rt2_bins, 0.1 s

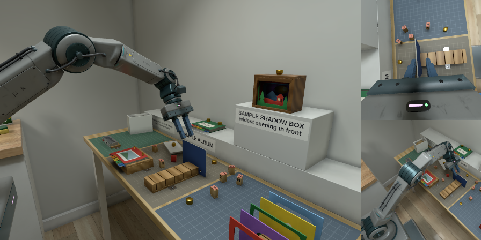R 718 25 151, 12 -49 -86, -99 -9 -9, 26. Base. Camera 317 -604 408, 49 83 -26, 86 -52 -2

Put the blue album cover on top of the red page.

0 132 125 125 127 133 127 195 128 128 128
